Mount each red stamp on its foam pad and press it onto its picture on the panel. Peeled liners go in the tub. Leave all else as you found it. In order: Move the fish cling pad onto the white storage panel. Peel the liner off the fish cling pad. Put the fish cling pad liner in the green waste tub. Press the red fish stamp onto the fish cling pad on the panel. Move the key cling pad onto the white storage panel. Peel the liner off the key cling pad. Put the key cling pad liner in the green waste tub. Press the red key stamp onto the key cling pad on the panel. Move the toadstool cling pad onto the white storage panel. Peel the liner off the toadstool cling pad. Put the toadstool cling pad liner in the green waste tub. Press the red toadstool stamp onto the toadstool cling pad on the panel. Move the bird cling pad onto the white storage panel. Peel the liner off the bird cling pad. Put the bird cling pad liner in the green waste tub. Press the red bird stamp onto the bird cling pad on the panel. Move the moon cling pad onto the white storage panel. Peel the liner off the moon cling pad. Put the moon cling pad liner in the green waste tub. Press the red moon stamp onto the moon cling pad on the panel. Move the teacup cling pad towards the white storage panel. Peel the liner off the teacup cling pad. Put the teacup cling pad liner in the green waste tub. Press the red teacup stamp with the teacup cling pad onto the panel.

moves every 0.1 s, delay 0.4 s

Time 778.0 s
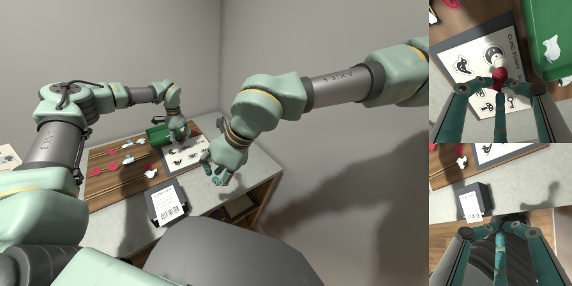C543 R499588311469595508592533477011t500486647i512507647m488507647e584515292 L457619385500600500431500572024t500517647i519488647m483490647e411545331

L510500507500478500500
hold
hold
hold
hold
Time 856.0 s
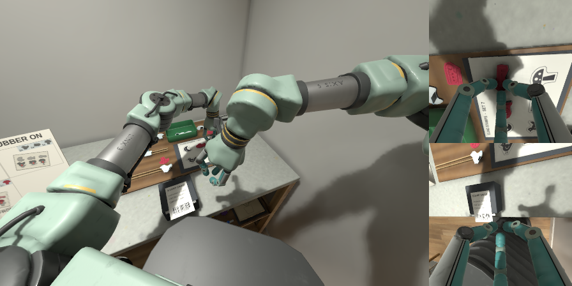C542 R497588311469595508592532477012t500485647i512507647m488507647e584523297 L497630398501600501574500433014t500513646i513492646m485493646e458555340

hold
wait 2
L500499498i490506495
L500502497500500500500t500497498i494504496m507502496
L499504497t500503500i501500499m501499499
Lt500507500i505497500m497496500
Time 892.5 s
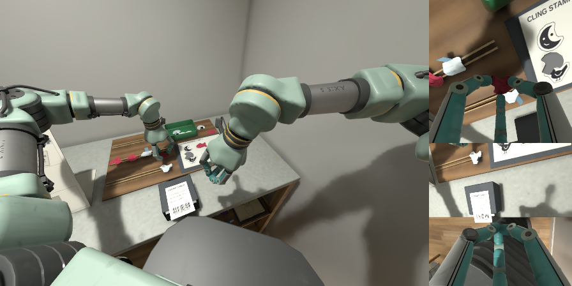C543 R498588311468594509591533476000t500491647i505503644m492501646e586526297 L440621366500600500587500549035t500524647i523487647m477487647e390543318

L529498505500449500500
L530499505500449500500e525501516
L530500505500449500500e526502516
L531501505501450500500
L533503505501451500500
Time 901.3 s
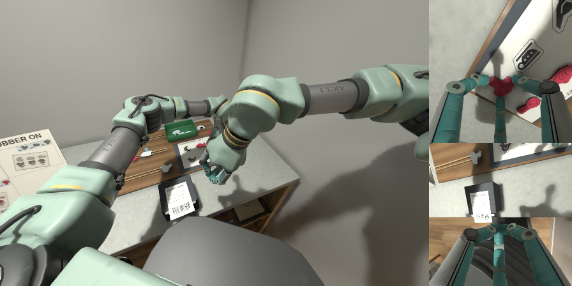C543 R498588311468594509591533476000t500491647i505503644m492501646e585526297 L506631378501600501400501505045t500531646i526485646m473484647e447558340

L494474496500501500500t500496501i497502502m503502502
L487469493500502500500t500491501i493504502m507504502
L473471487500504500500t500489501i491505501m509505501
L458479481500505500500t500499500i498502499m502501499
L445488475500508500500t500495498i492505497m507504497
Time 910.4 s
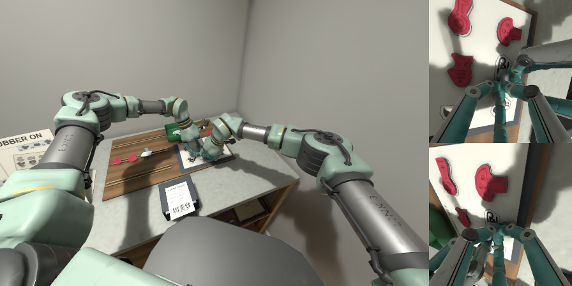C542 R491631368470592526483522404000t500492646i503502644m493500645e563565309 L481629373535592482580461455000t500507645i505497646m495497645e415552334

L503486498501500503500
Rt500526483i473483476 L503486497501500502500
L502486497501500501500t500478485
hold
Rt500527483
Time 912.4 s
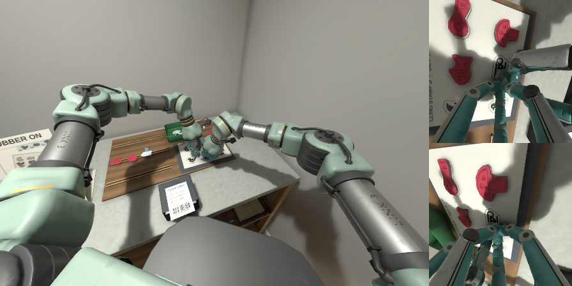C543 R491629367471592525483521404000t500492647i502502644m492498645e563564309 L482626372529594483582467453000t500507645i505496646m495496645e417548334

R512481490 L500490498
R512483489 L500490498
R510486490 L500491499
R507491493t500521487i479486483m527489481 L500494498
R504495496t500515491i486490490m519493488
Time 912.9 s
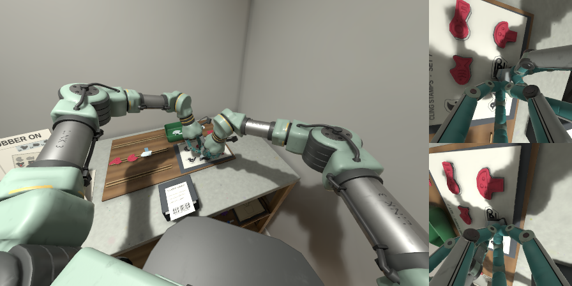C543 R493626365472593525483520404000t500493647i502502644m492499646e565561308 L483624371529594483582466453000t500507645i505497645m495497645e417547334

Rt500508495i494495496m511498494
Rt500504498i500498499m506500498
Rt500504498m506500498
Rm506500498 L501498499
R503494496500499500500t500504497 L498496502
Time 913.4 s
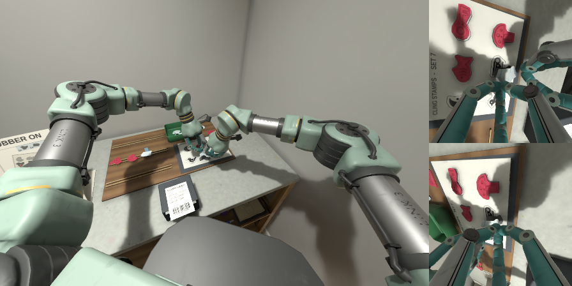C543 R496621362471593524483520404000t500491647i503503645m492500647e570558307 L482622371529594483582466453000t500507645i505497645m495497645e417546334

R507487492501497500500 L494492507
R511478485502492499500 L486488515500497500500
R514471478504485498500 L479485523500491501500
R513466468505476496500 L471485532500481501500
R509465458507467495500m505499497 L464486540501470501500e494497497
R503466451508460494500 L459489545501460500500
R499469448509457493500 L457491547501453500500
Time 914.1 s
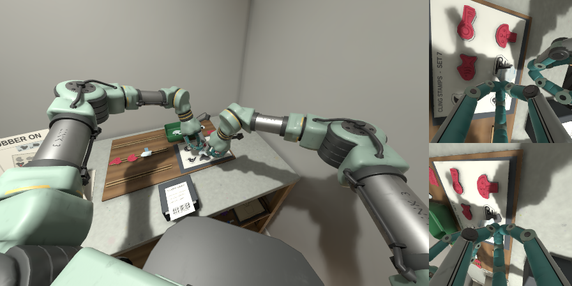C543 R498619360471593524486521403000t500491647i504503645m492501647e573555307 L481620374529594483582466454000t500507645i505497645m495497645e417545334

R497471448510455493500 L457493546501450500500
R497473449510455493500 L458494546501449500500
R497473449510455493500 L459496546501450500500
R497472448509456493500 L459497547501452500500
R497472449508460493500 L464506542501458500500
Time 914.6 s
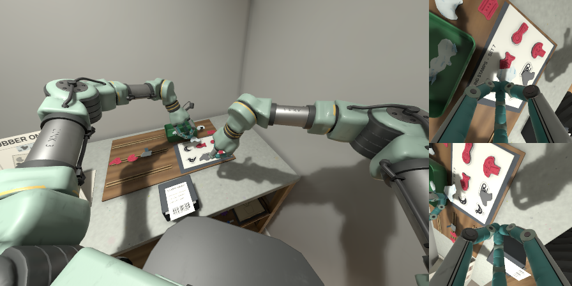C543 R500606344468593520531530410000t500491647i504503645m492500646e583544303 L466616391533594497594467491000t500507645i505497645m495497645e413544332

R497474452507466494500 L473519532501468501500
R498479459505474496500i499497499 L485528519501480501500
R498483468503482497500 L494530508501490501500
R499488478502489499500 L500521502t500488493i485509489m515509489
R499493487501494499500 L501511499t500501500i499500500m501500500
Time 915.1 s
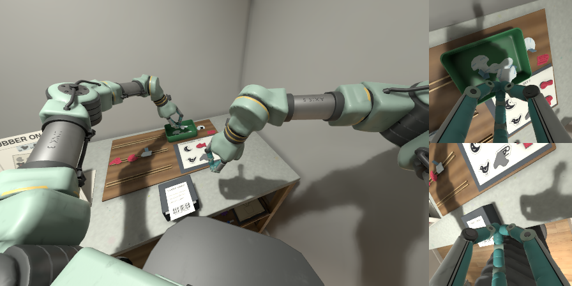C543 R499594324467594512580535451000t500491647i504503645m492500646e586533299 L449615411528594519577466554000t500507645i505497645m495497645e413547333

Lt500502500i501499500m499499500
Rt500505498 L501500498500500500500t500502500i502499500m498499500
Lt500502499i503499499m497499499
R501499499 Lt500506500i506497500m494497500
Lt500508500i507497500
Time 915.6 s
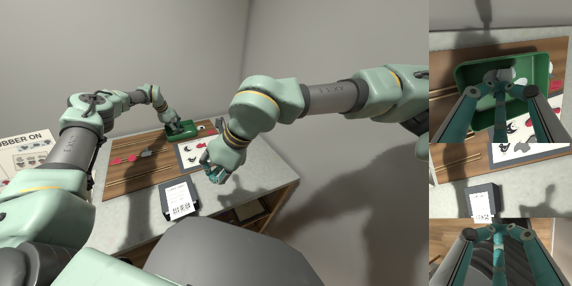C543 R498588311469594509591533476000t500491647i504503645m492500646e586526297 L445625417523594524566466567000t500508646i505496646m494497646e417554335

Lt500505501i506497501m495497501
Lm497498501
hold
hold
hold
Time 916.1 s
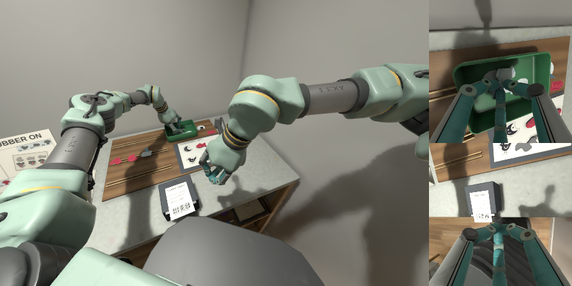C543 R498588311469595509592532477000t500491647i504503645m492500646e585526297 L445626417523594524566466567012t500515646i511493646m489494646e417554335

hold
hold
L500497497
hold
hold
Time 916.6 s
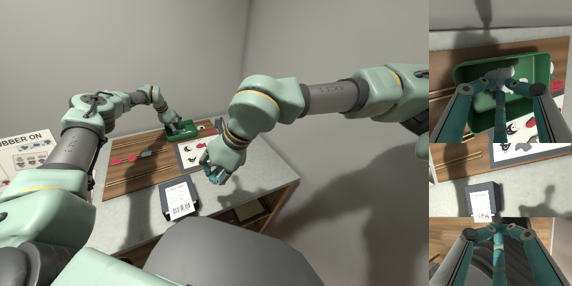C543 R498588311469595509592532476000t500491647i504503645m492500646e586526297 L445626417523594524566466567017t500517646i514492646m486492647e417554335

L501498497
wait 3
L501491498
L501483498t500504500i504498500m496497500
L501475498t500513500i511493500m488493500
L499473496t500518500i516491500m483491500
L494479491500499500500i514492500
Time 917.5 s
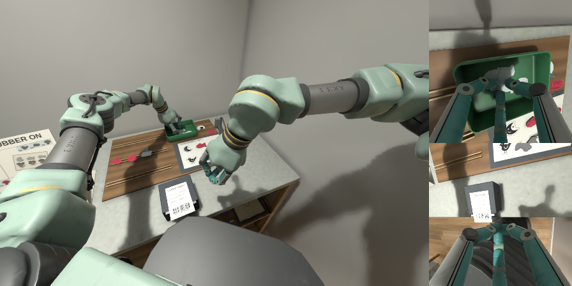C543 R498588311469595509592532476000t500491647i504503645m492500646e586526297 L445626417523594524566467567017t500517646i514492646m486492647e417554335

L486488485499497500500m492495500
L476495476497495501500
L468497470496493501500m499499500
L460497463494491502500
L455496458493488502500
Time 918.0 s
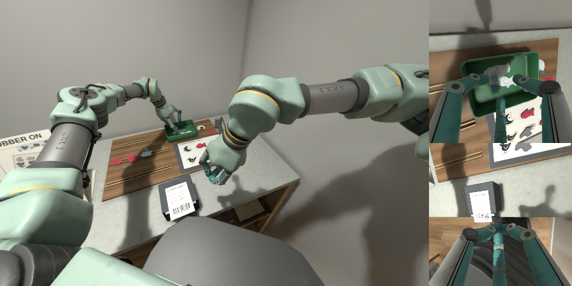C543 R498588311469595509592532476000t500491647i504503645m492500646e585526297 L444617416523594524566466567052t500534646i529483647m471484647e415549334

L451496454492486503500e458496472
Ri498497499 L448496453491484503500e459500470
L448496452490483504500e462503469
L447496452489482505500e466505470
L447496452490482506500e468505469
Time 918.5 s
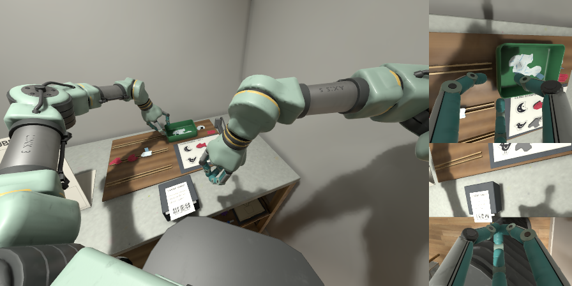C543 R498588311469595508592532476000t500491647i504503645m492500646e586526297 L429617403518596520558473577056t500536646i531482646m469482647e400545325

L448497453490483506500e471508470
L449500454491484506500e473511470
L452504457492486505500
L457507462493489505500
L464509467495492504500
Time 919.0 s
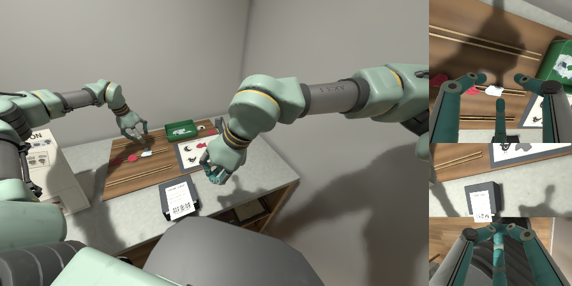C543 R498588311469595508592532476000t500491647i504503646m492501646e586526297 L406616384509599511538487591056t500536646i531482646m469482647e383545311

L473509474496495503500
L480508480498496502500
L488505488
hold
L499499497
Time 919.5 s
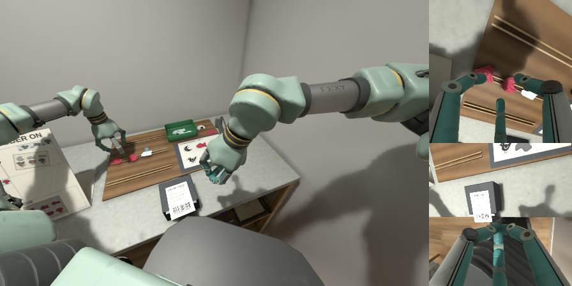C543 R498588311469595509592532477000t500491647i504503646m492501646e586526297 L388618368501600502522498598056t500536646i531482646m469482647e372549299

hold
hold
hold
R501498498
R501495498e499497501 L501499499e502499504
R501491499e499493501 Le502496505
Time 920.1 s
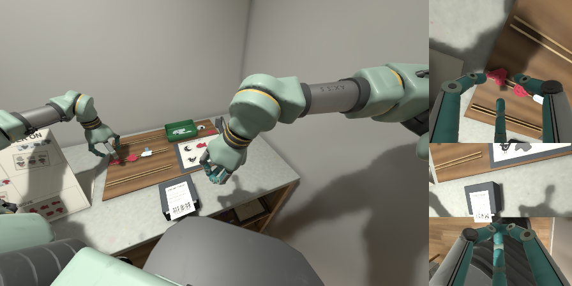C543 R498588311469595509592532476000t500491647i504503646m492501646e586526297 L383621364500600500519500598056t500536646i531482646m469482647e369552295

R500486499e499488501 Le503491505
R500483499e499485501 Le503487506
R500480498e499482501 Le503484506
R501476498e500479501 L500499498e504482507
R501474498e500476501 Le504481507
R501473499e500475501 Le505479508
R501474499e499475501 Le505479509
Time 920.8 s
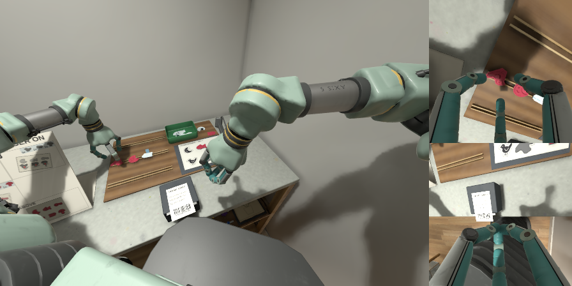C543 R498588311469595509592532476000t500491647i504503646m492501646e586526297 L383624364500600500519500598056t500536646i531482646m469482647e370553295

R501475499e499476501 L501498499e506480509
R501476498e499478501 Le505482509
R500479498e499481501 L501497499500500500500e505485508
R500482498e499485501 Le504488507
R500487499e499489501 Le504492506
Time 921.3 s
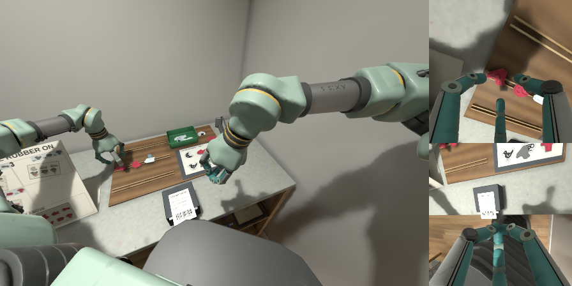C543 R498588311469595509592532476000t500491647i504503646m492501646e586526297 L383634364500600500519500598056t500536646i531482646m469482647e370555297

R501491499
hold
hold
hold
hold
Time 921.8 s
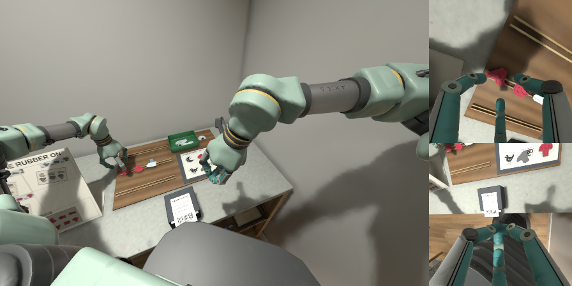C543 R498588311469595509592532476000t500491647i504503646m492501646e586526297 L383642364500600500519500598056t500536646i531482646m469482647e372557299

L499504496i499500500m501501500
L498510495500499500500t500496499i495503499m505503499
L498517494500498500500t500499500i499501500m501501500
L498519495t500497499i496502499m504502499
L499518496t500501501i501499501m498499501
L500514497m499499500
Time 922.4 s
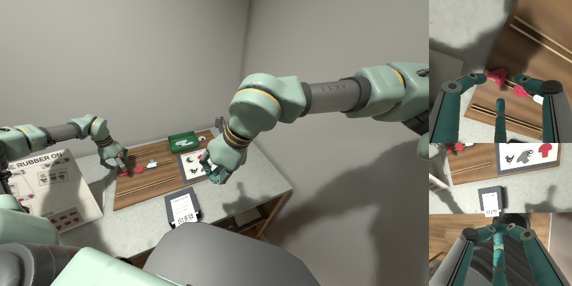C543 R498588311469595509592532476000t500491647i504503646m492501646e586526297 L383644364500600500519500598055t500536646i531482646m469482647e372557299

hold
Li501500500
hold
Lt500495500i496503500m503502500
Lt500494500m504502500
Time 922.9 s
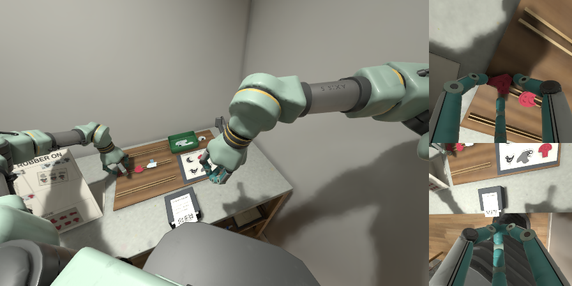C543 R498588311469595509592532476000t500491647i504503646m492501646e586526297 L382652362500600500518500598052t500534647i529483647m471483647e372560300

Lt500494500i495503500m504502500
L500498499500499500500t500494500i495503500m504502501
Lt500494500i495503500m504502501
Lt500494500i495503500m504503500
Lt500494500i495503500m505504500
Lt500499499i499500499m506504499
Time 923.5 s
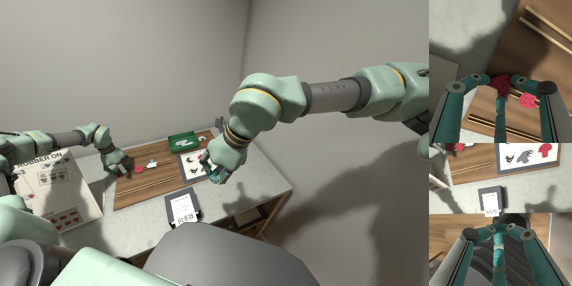C543 R498587311469595509592532476000t500491647i504503646m492501646e586526297 L382652362500600500518500598044t500529647i526485647m474485646e373560300

L501499498t500497498i496502498m504503498
Lt500493497i491505496m508505496
Lt500490496i487507494m512507494
Lt500490497i488507495m511507495
Li487508495m512507495
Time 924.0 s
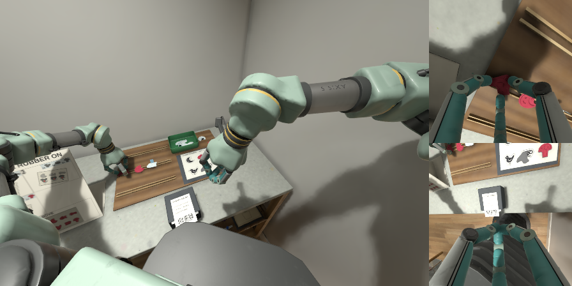C542 R498587311469595509592532476000t500491647i504503646m492501646e586526297 L382652362500600500517500599036t500524648i523487648m477486648e373560300

Lt500489496i486508494m513508494
hold
hold
L501491499
L502482499
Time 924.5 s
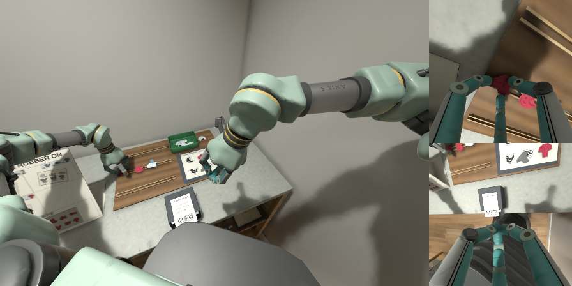C543 R498587311469595509592532476000t500491647i504503646m492501646e586526297 L382652362500600500517500599036t500524647i523487647m477487647e373560300

L506470499
L514463498500501500500
L531466499
R501499498 L547474500500502500500
L562485501e514491520
L570492501500502500500e519492527
